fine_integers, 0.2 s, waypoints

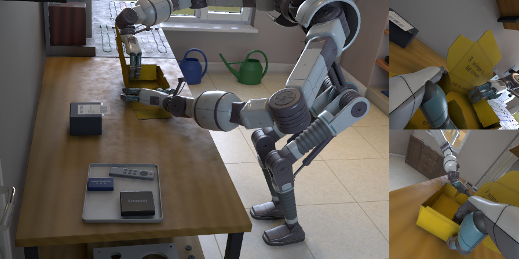R 767 -181 801, 0 15 -99, -2 99 15, 34, tips 21 33 152, 30 86 154, 5 88 155. L 731 10 802, -8 -97 -24, -100 7 4, 119, tips 21 43 131, 30 -156 133, 6 -159 132. Base. Camera 1028 1817 1633, -24 -85 -48, -97 22 9
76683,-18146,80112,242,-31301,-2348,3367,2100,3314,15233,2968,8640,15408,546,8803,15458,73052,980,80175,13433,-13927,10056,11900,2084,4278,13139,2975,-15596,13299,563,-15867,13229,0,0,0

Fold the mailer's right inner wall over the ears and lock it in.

76683,-18093,79979,208,-31294,-2331,1809,2401,5767,14490,2975,7127,15010,559,7897,15163,72954,838,80060,13480,-13901,10088,11900,2084,3978,13339,2977,-15497,13393,563,-15819,13260,2,0,0
